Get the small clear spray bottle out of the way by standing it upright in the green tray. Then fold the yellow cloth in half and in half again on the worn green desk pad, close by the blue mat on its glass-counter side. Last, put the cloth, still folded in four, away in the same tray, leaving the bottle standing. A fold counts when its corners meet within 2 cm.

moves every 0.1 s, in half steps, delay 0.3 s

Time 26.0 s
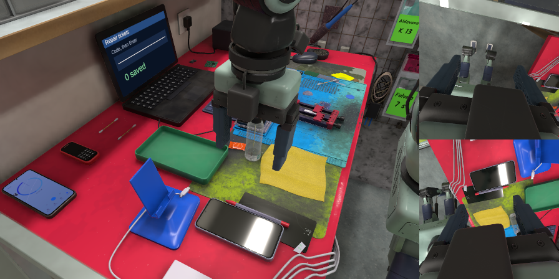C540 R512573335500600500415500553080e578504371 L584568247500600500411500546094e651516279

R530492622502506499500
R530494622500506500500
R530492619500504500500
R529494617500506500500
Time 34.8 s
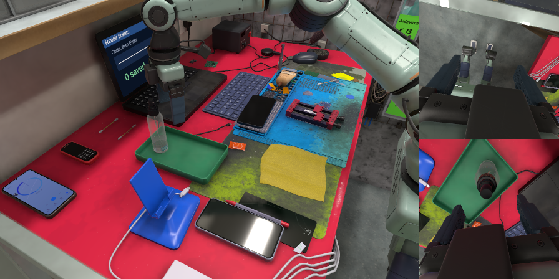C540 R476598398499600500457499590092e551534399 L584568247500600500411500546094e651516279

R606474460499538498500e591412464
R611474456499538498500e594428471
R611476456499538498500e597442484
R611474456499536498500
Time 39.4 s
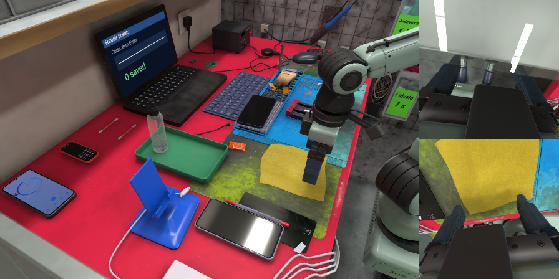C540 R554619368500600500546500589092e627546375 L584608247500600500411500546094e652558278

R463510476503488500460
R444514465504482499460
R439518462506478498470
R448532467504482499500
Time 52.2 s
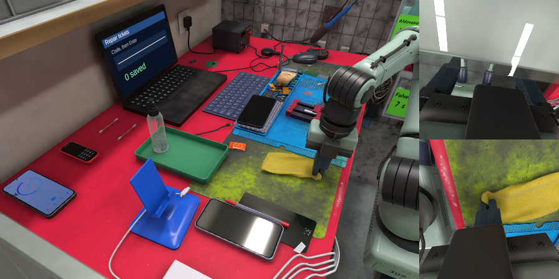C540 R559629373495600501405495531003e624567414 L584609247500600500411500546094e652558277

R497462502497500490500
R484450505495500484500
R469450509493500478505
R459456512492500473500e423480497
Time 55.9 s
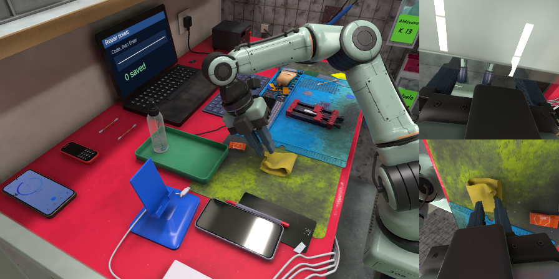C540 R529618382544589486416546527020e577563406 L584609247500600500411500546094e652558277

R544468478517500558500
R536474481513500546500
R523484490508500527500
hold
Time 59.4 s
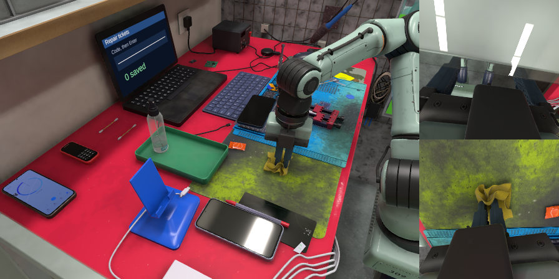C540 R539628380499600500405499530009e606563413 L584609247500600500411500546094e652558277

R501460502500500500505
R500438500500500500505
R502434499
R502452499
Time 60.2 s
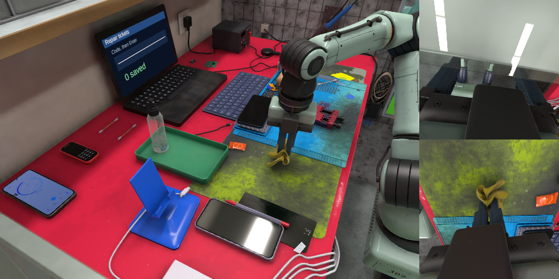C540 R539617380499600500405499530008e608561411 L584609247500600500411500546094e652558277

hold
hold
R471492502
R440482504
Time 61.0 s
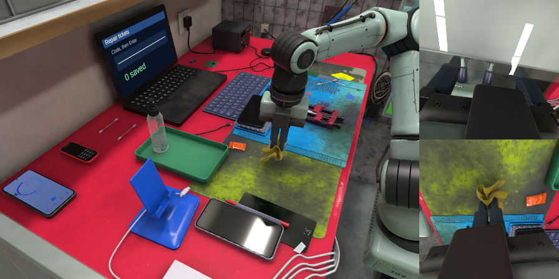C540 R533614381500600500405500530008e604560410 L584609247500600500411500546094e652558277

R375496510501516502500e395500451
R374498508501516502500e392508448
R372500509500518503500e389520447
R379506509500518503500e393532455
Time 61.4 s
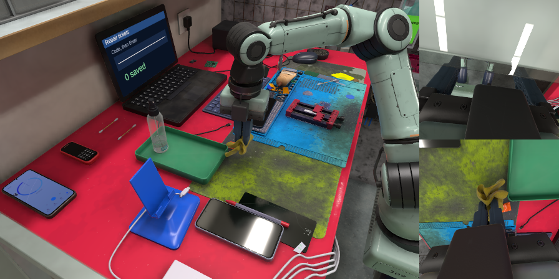C540 R508611383501600500406501535008e580558402 L584609247500600500411500546094e652558277

R414538504e425536476
R453570499501506502500e462528500
R497584492e500512516
R523572487e518498519
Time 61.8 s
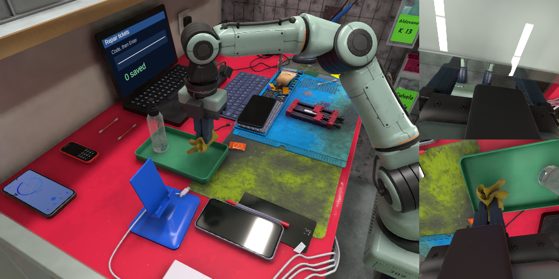C540 R489612384500600499410501544008e565561395 L584609247500600500411500546094e652558277

R526544487
hold
hold
hold
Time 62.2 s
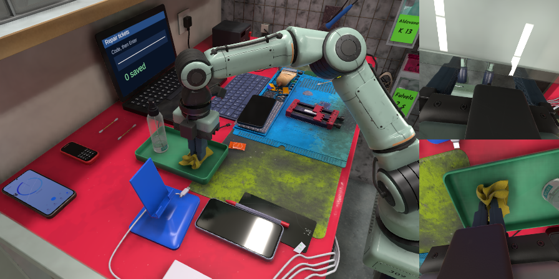C540 R489626382500600500411500545008e562564396 L584609247500600500411500546094e652558277

R500502500500500500524
hold
hold
hold
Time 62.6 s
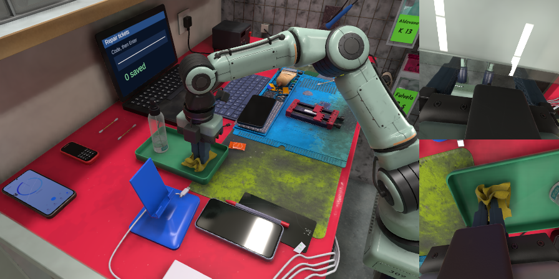C540 R489626382500600500411500545008e563564397 L584609247500600500411500546094e652558277

R500496500
R500474500
R499446498
R498418494
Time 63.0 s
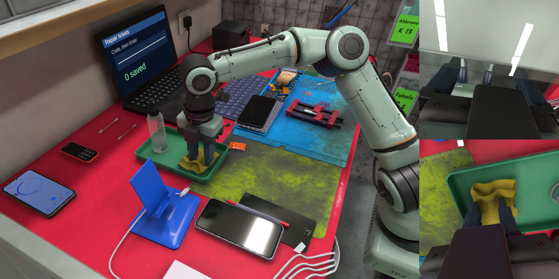C540 R489627382500600500411500545032e563564397 L584609247500600500411500546094e652558277

R495400491
R494398487
R493410485
R496442488
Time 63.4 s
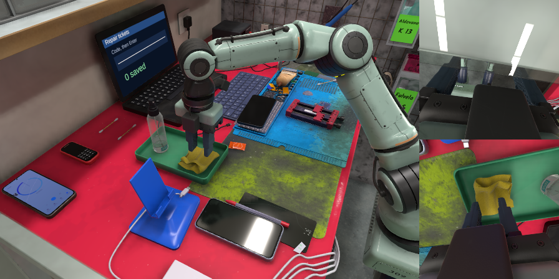C540 R489614381500600500411500545032e563561393 L584609247500600500411500546094e652558277

R498472494
hold
hold
hold
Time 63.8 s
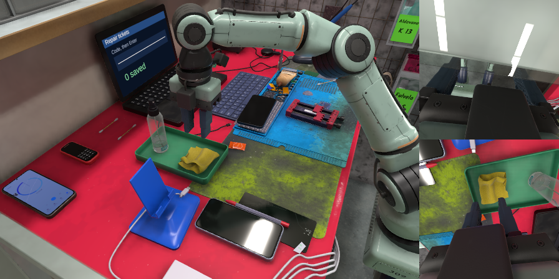C540 R488602379500600500411500545032e561560388 L584609247500600500411500546094e652558277

hold
hold
hold
hold
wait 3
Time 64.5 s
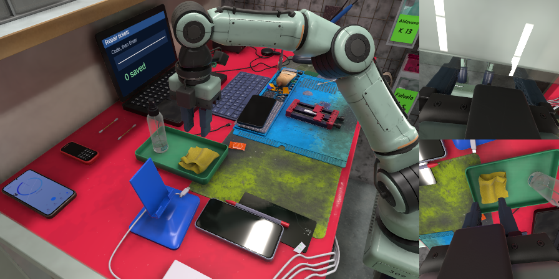C540 R488601379500600500411500545032e561560388 L584609247500600500411500546094e652558277

hold
hold
hold
hold
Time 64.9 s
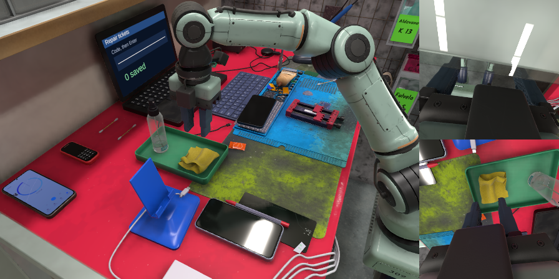C540 R488601379500600500411500545032e561560388 L584609247500600500411500546094e652558277

hold
hold
hold
hold
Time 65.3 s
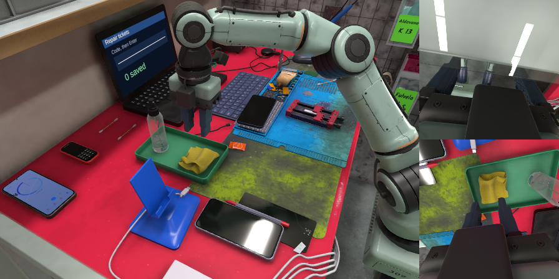C540 R488601379500600500411500545032e561560388 L584609247500600500411500546094e652558277

done
